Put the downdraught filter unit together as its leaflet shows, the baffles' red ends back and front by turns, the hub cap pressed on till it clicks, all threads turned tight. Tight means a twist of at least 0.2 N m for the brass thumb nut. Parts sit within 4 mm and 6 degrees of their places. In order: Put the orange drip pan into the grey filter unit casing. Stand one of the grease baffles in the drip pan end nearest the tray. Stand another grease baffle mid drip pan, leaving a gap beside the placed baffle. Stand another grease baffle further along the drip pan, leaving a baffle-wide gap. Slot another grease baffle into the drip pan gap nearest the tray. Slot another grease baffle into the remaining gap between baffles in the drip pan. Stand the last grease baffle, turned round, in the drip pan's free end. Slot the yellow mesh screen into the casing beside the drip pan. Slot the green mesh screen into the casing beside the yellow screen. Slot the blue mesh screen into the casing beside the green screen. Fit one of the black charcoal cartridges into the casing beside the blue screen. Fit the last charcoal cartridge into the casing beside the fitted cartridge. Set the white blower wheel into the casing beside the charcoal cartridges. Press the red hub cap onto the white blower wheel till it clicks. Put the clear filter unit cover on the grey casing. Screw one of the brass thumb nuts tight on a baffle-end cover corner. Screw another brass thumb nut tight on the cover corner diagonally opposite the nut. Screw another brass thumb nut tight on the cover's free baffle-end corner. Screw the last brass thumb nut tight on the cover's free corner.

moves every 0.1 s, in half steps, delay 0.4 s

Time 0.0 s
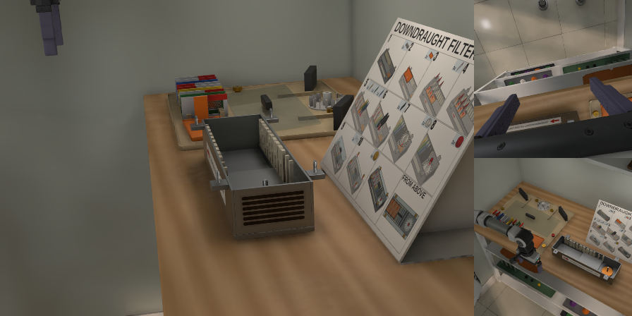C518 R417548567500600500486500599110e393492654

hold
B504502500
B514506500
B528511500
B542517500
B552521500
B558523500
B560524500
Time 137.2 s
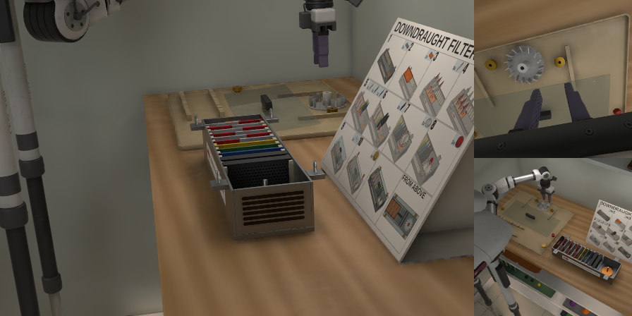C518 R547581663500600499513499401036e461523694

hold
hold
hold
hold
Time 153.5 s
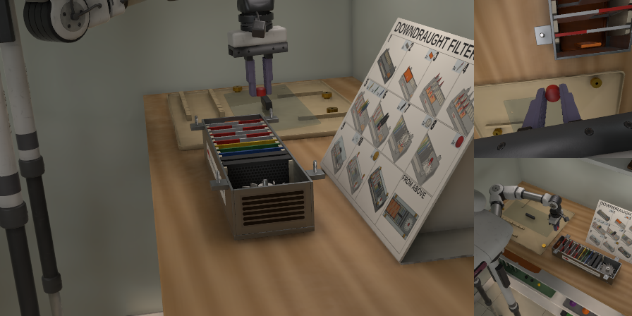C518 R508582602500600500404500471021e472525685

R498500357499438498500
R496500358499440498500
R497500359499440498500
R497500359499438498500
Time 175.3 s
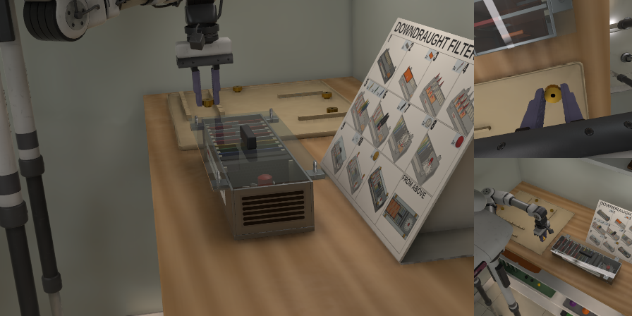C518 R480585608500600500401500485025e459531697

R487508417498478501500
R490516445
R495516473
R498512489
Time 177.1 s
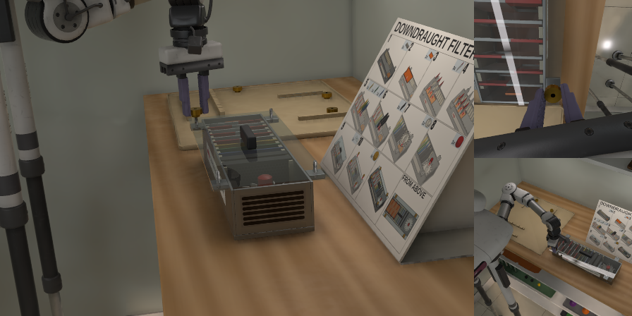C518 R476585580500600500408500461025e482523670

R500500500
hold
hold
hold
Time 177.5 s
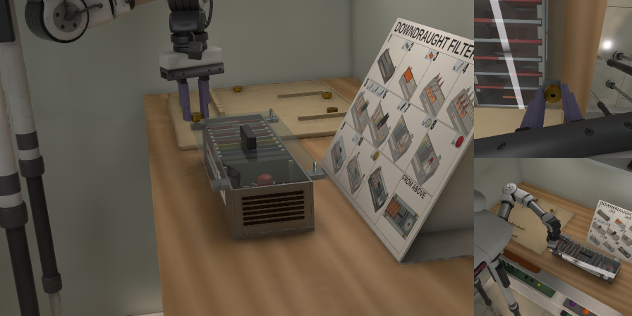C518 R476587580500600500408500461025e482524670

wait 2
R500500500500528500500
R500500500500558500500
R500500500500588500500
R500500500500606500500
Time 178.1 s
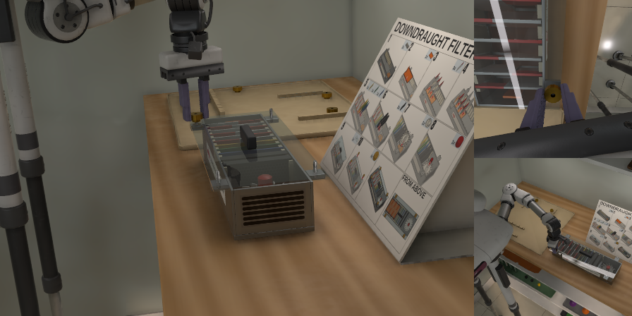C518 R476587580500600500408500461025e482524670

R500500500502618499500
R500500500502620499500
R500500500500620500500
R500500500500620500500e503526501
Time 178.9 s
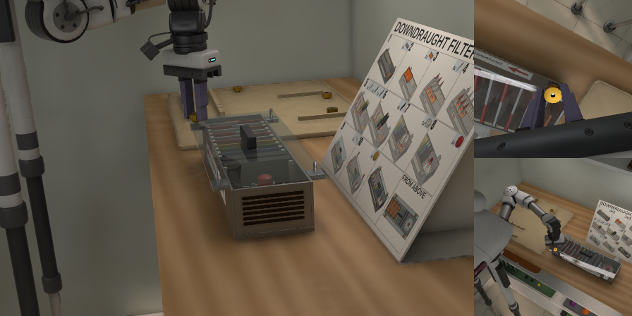C518 R476587580500600500436500577025e483529670

R500500500502620499500
R500500500500620500500e502522499
R500500500500620500500
R500498500500616500500
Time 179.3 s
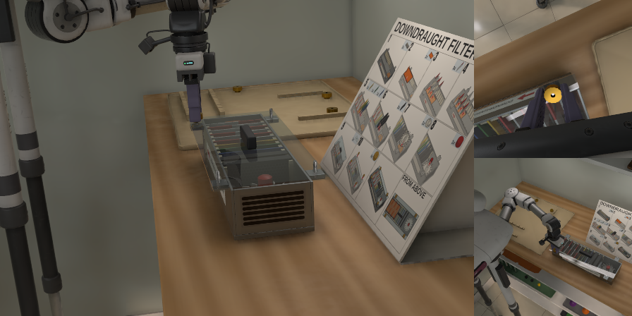C518 R476587580500600500512500599025e484533670

R500498500502602499500
R500500500500582500510
R500500500500548500500
hold
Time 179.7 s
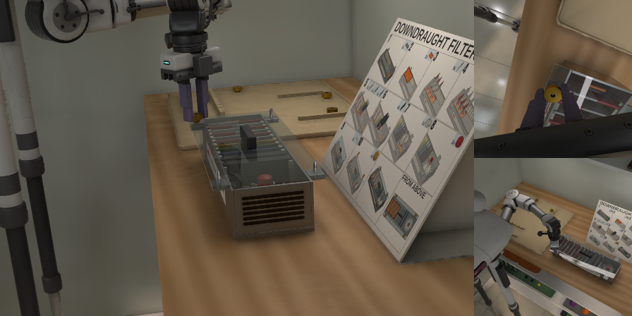C518 R476587580500600500582500558025e484537670

hold
hold
hold
R500500500500496500500
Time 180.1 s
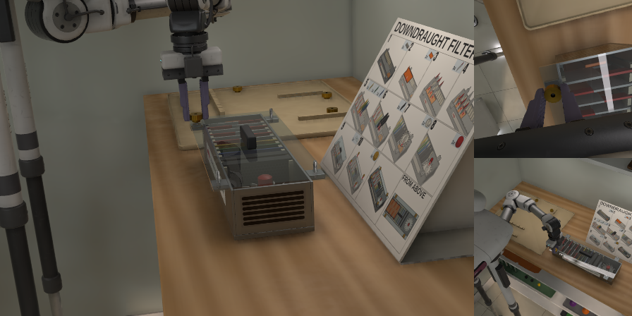C518 R476587580500600500599500514025e484539670

R500500500500472500500
R500500500500444500500
R500500500500412500500e500494500
R500500500500390500500
R500500500500378500500
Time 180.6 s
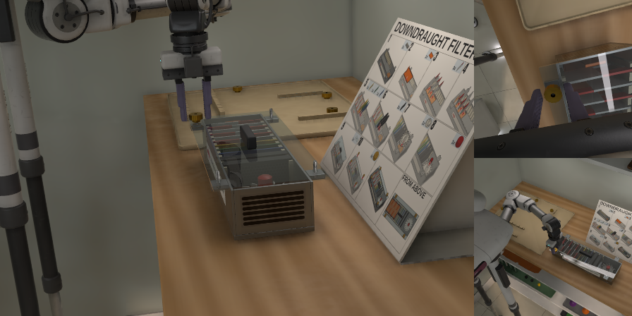C518 R476587580500600500599500514035e484538670

R500498500500376500500
R500498500500374500500
R500500500498374501500e497488507
R500502500498376501500
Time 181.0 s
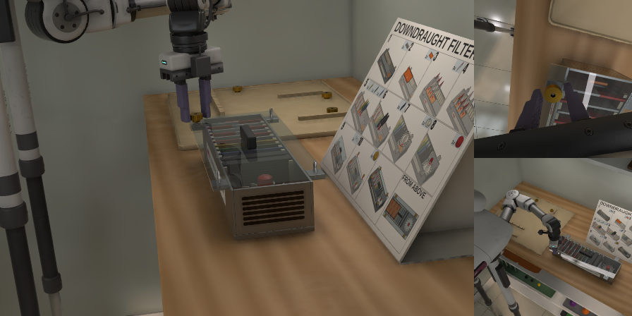C518 R476587580500600500577500564035e484537670

R500500500500376500500
R500500500500376500500
R500500500500376500500
R500500500499376498500e498486504
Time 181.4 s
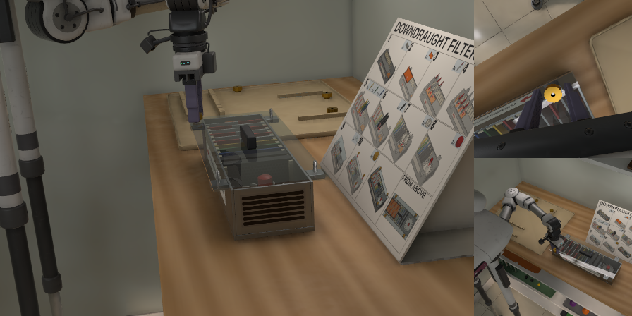C518 R476587580500600500501500600035e484533670

R500500500500374500500
R500500500498374501500
R500500500498376501500
R500500500499376498500
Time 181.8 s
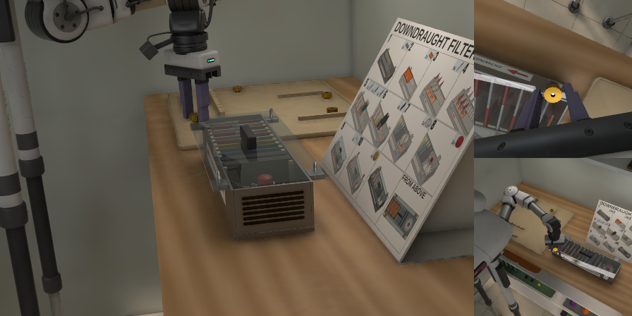C518 R476587580500600500425500566035e483529670

R500500500500376500500
R500498500500376500500
R500498500500376500500e496476498
R500500500500376500500
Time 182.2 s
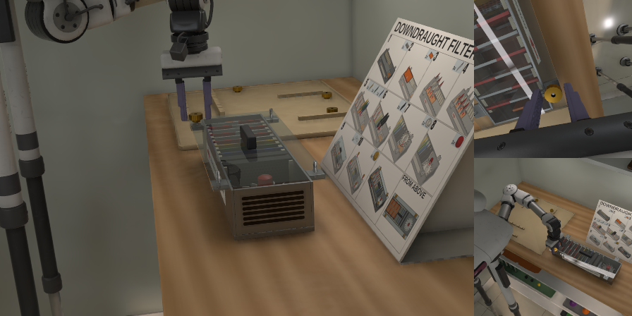C518 R476587580500600500401500486035e482525671

R500502500500374500500
R500500500499374498500
R500498500499376498500
R500500500498376501500e492474498
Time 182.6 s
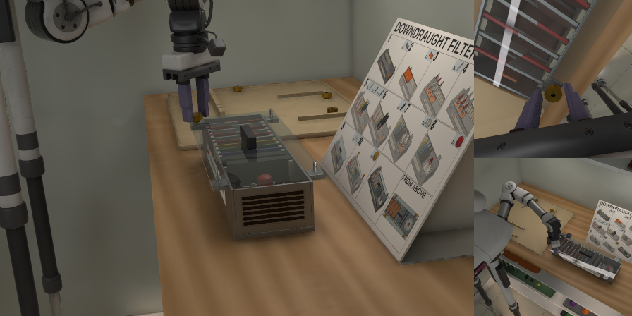C518 R476587580500600500446500416035e482520670

R500500500498378501500
R500500500500396500500
R500500500500420500466
R500500500500454500500
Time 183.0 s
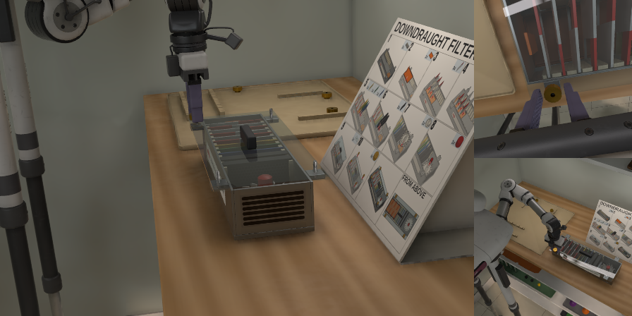C518 R476587580500600500529500404035e480513669

R500500500500480500500
hold
R500500500
hold
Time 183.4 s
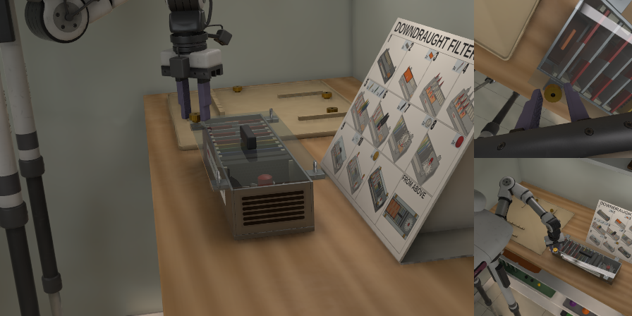C518 R476587580500600500585500448035e479508668

hold
hold
R500500500500528500500
R500500500500560500500
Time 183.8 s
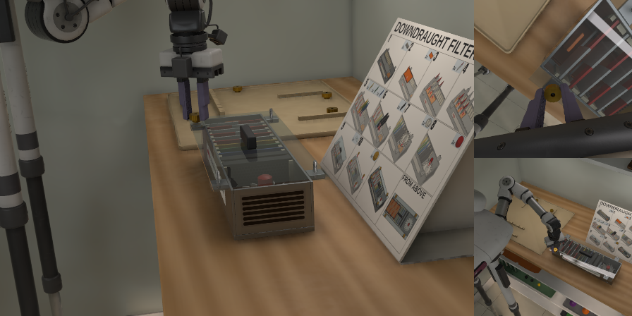C518 R476587580500600500589500455024e478507668

R500500500500592500500e509532507
R500500500500610500500
R500500500500620500500
R500500500500624500500
R500500500502624499500
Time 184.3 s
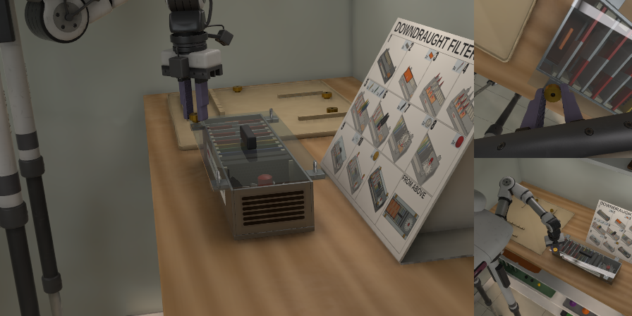C518 R476587580500600500575500434024e479509668

R500500500502624499500e508532502
R500500500500624500500
R500500500500624500500
R500500500502624499500
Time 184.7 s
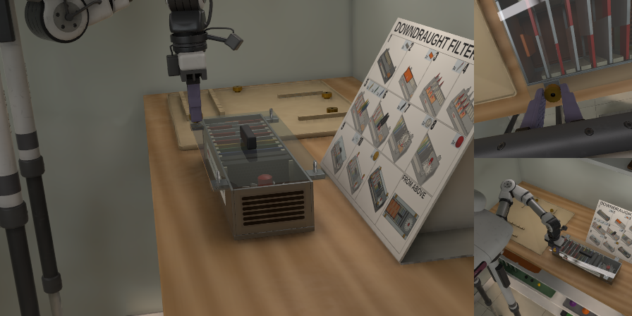C518 R476587580500600500501500400024e480515670

R500500500502624499500
R500500500502624499500e506528499
R500500500500624500500
R500500500500624500500
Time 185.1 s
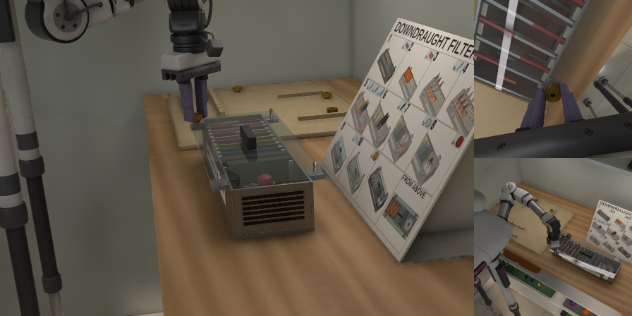C518 R476587580500600500425500434024e482521670

R500500500502624499500
R500500500502624499500
R500500500502624499500
R500500500500624500500e502524496
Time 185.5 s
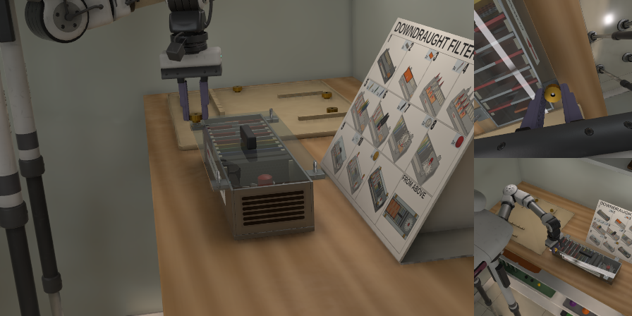C518 R476587580500600500401500513024e483527671

R500500500500624500500
R500500500502624499500
R500498500502624499500
R500498500502624499500e503522498
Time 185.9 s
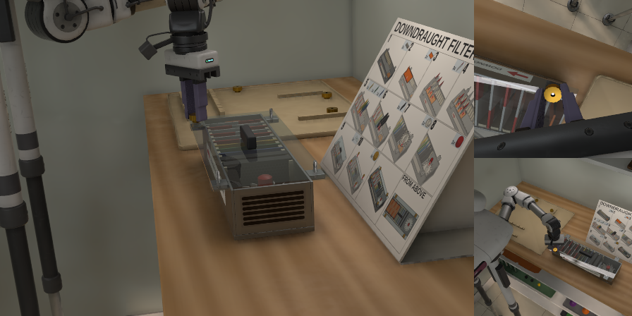C518 R476587580500600500445500584024e483530671

R500498500503624501500
R500498500503624501500
R500498500502620499500
R500498500500604500500
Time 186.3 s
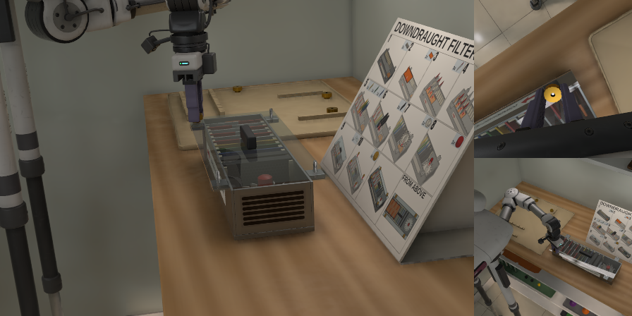C518 R476587580500600500527500596024e484534670

R500498500500582500510
R500498500500548500500
hold
hold
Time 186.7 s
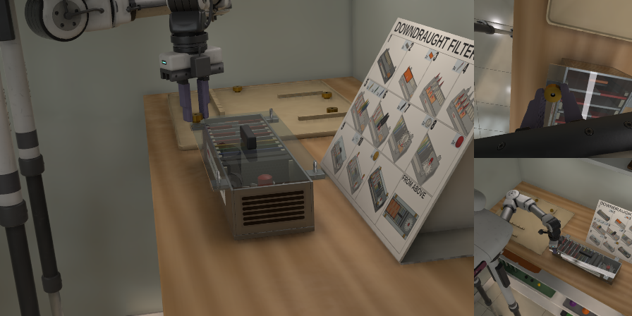C518 R476587580500600500590500544024e484538670

hold
hold
R500500500500496500500
R500500500500472500500
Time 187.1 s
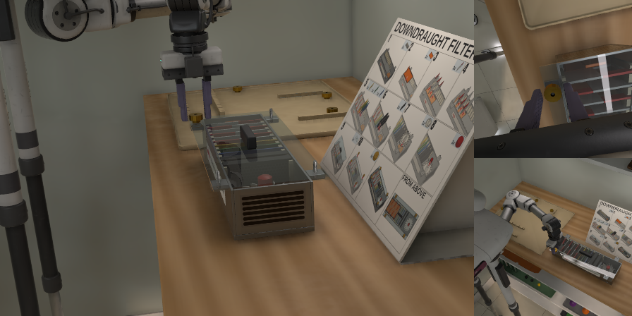C518 R476587580500600500599500516034e484538670

R498500501500444500500e498500501
R498500501500412500500
R500500500500390500500
R502500499500378500500
R500502500500374500500
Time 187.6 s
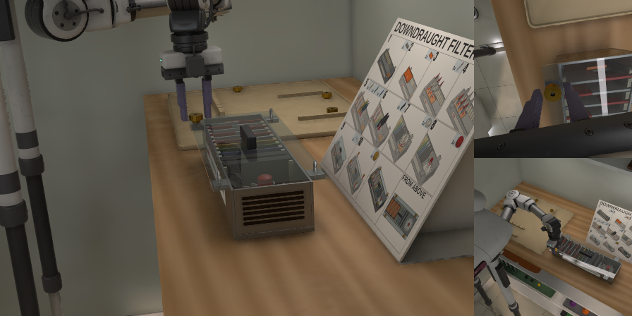C518 R476587580500600500596500528034e484538670

R500500500500374500500
R500500500500376500500e499490503
R500500500498376501500
R500500500498376501500
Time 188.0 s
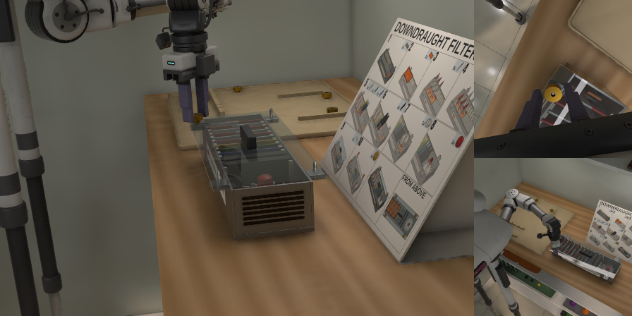C518 R476587580500600500550500586034e484536670

R500500500500376500500
R500500500500376500500
R500500500499376498500
R500500500499374498500
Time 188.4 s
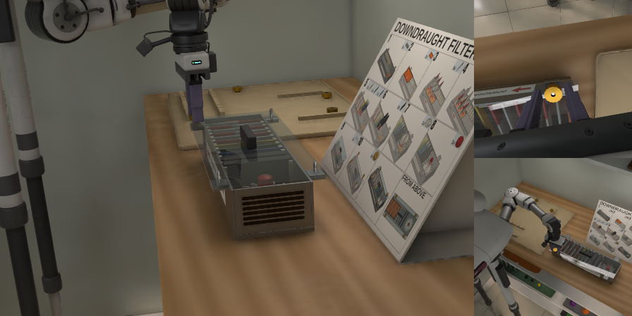C518 R476587580500600500467500594034e484533670

R500500500500374500500e498482501
R500500500498376501500
R500500500498376501500
R500500500500376500500
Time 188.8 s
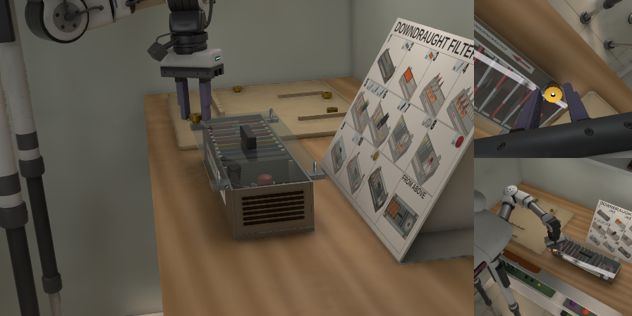C518 R476587580500600500407500537034e483528670

R500498500500376500500
R500500500500376500500
R500500500500374500500e496478500
R500500500500374500500
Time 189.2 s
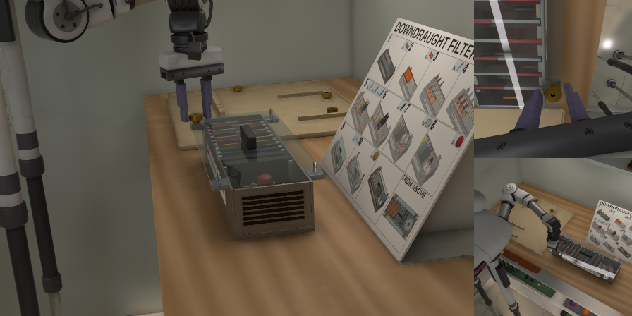C518 R476587580500600500412500453034e482524670

R500500500499376498500
R500500500499376498500
R500500500498376501500
R500500500498378501500
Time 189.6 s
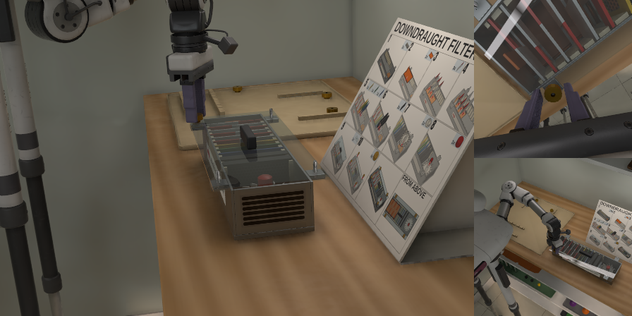C518 R476587580500600500479500402034e481518670

R501500502500396500500e492476495
R500498500500420500466
R500498500500454500500
R500500500500480500500
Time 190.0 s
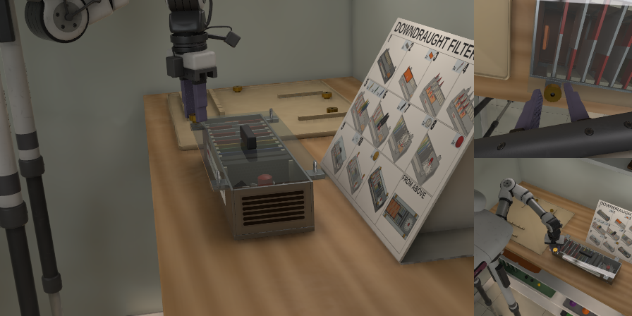C518 R476587580500600500560500420034e480512669

hold
hold
hold
hold
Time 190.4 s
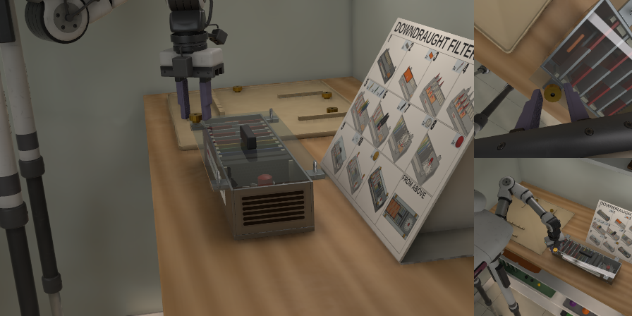C518 R476587580500600500590500457031e479508668

hold
R500500500500528500500
R500500500500560500500
R500500500500592500500
R500500500500610500500
R500500500500622500500
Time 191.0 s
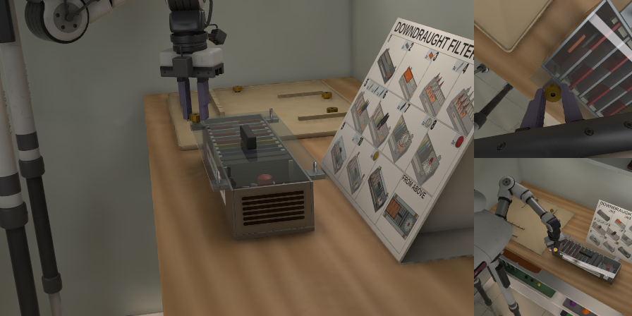C518 R476587580500600500590500457025e479508668

R500500500502624499500e511538503
R500500500502624499500
R500500500500624500500
R500500500501626502500
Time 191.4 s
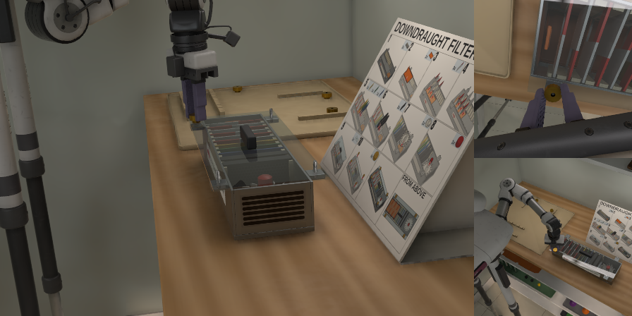C518 R476587580500600500546500411025e480512669

R500500500501626502500
R500500500500624500500
R500500500500624500500
R500500500500624500500
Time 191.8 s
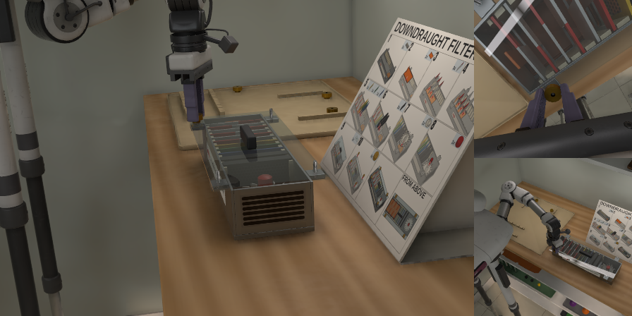C518 R476587580500600500462500408025e481519670

R500500500502626499500e506528499
R500500500500626500500
R500500500500624500500
R500500500500624500500
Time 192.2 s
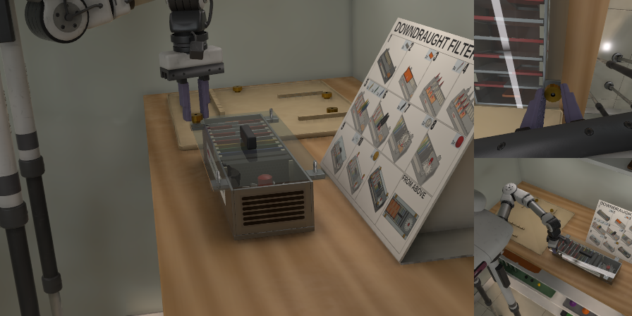C518 R476587580500600500405500469025e482524670

R500500500500624500500
R500500500500626500500
R500500500502626499500
R500500500502624499500e504522495
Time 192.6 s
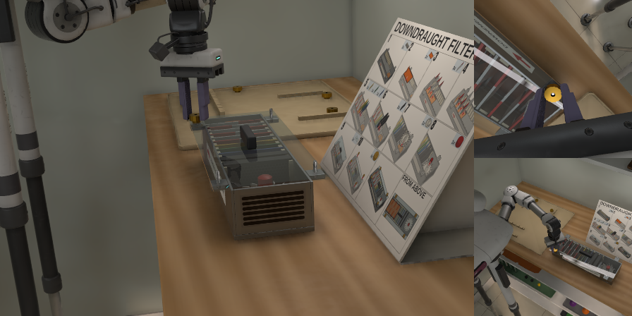C518 R476587580500600500415500552025e483529670

R500500500500624500500
R500500500500624500500
R500500500500626500500
R500500500500626500500
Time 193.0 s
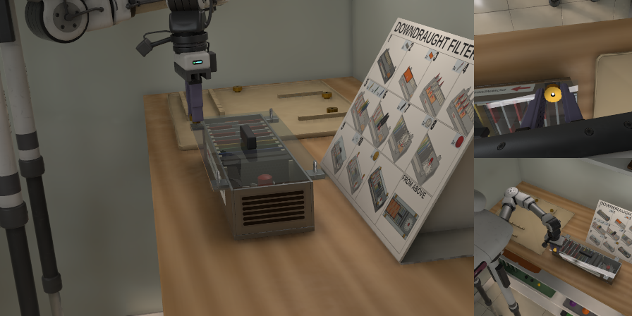C518 R476587580500600500485500599025e484532670

R500500500502622499500
R500500500502604499500
R500500500500580500510
R500500500500546500500
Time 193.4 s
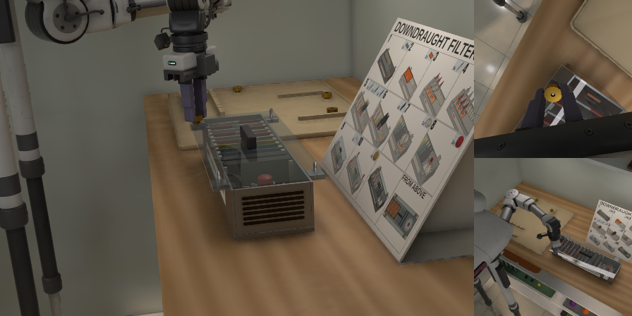C518 R476587580500600500565500576024e484536670

R500500500500518500500
hold
R500500500500496500500
R500500500500472500500
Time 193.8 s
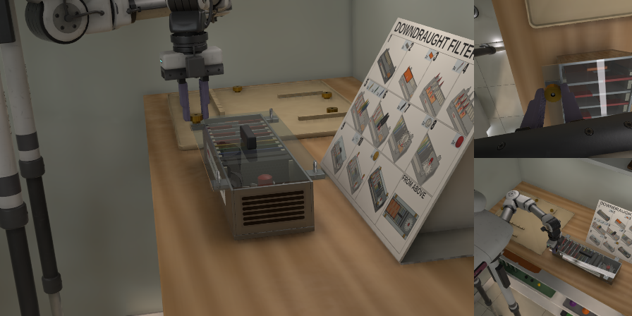C518 R476587580500600500598500520024e484538670

R500500500500442500500e502500499
R500500500500410500500
R500500500500388500500
R500500500500374500500
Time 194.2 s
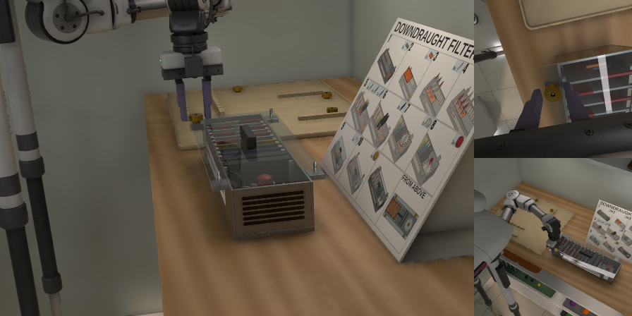C518 R476587580500600500598500519034e484539670

R500500500500372500500
R500500500500372500500
R500500500500372500500
R500500500500372500500e499488505
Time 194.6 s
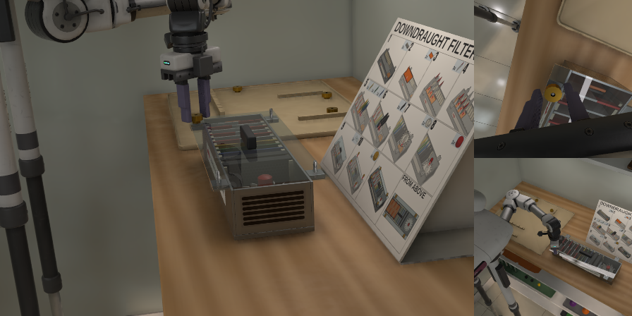C518 R476587580500600500567500574034e484537670

R500500500497372499500
R500500500497372499500
R500498500500372500500
R500498500500372500500
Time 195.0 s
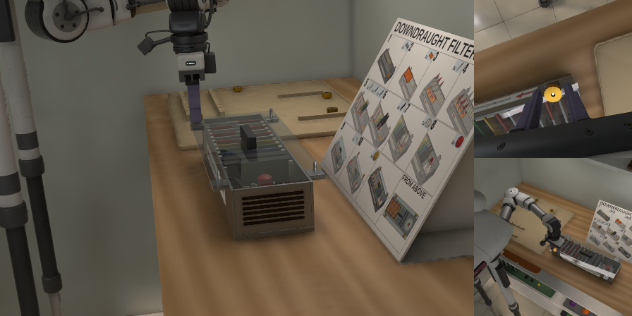C518 R476587580500600501484499599034e484533670

R500500500500372500500
R500500500498372501500e496480500
R500500500498370501500
R500500500500370500500
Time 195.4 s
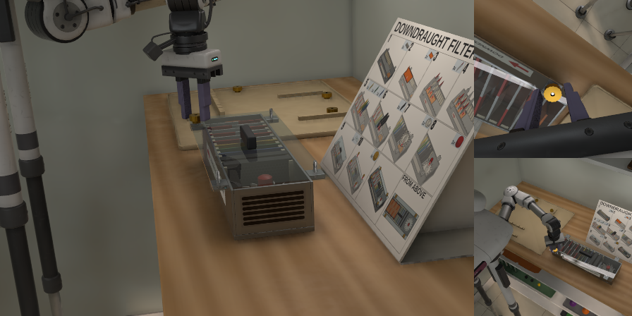C518 R476587580500600500414500550034e483530670

R500500500500372500500e496478498
R500500500499372498500
R500500500499372498500
R500500500500372500500
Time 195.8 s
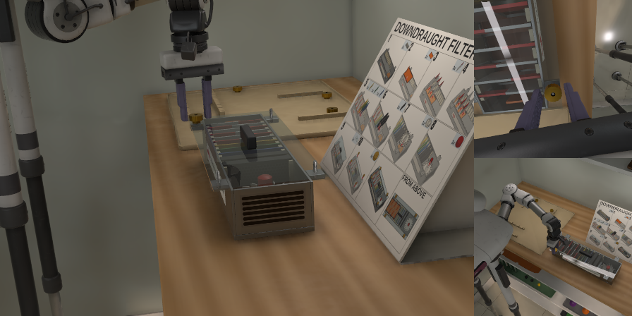C518 R476587580500600500407500464034e482525670

R500500500498372501500
R500500500498372501500e493474500
R500500500500376500500
R500500500500394500500
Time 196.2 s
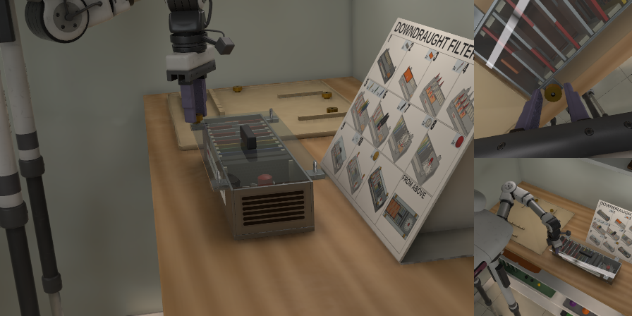C518 R476587580500600500469500405034e482520670

R500500500500418500466
R500500500500452500500
hold
R500500500
